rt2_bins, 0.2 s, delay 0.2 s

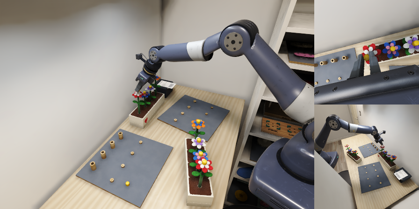R 777 142 240, 46 19 -86, 39 -92 0, 15. Base. Camera 86 654 733, 60 -56 -57, -68 -73 -1

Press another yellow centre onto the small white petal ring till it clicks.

0 129 128 128 128 128 127 243 128 128 128
